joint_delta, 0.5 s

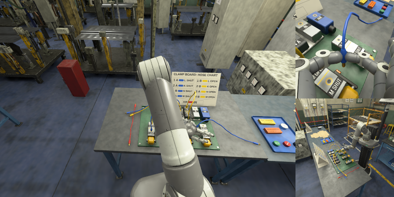R joints -9 48 -20 139 80 -57 112, 416 -300 135, 19 -85 -49, -96 -26 8, 4, tips 0 -17 157, 30 99 175, 0 11 160, -30 95 176. Torso joints 893. Base. Head -13 45. Camera 19 139 904, 69 -16 -71, -22 -97 0

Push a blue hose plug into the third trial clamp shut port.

R438604519459552426584496t500517490i500500500m500472480r500500500 B500500500
